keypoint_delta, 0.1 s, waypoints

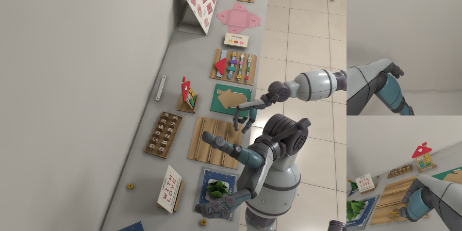R 305 1260 753, -30 58 -76, -90 10 43, 3, tips 21 41 154, 24 75 155, 9 54 93. L 61 578 242, -92 -39 -6, 7 -30 95, 119, tips 21 14 152, 30 -130 154, 6 -130 154. Base. Camera 1314, -1 83 55, 100 2 0

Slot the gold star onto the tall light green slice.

R489520480506500498498500502i500500500m500500500 L500500499t500500500i500500500m500500500 B500499500
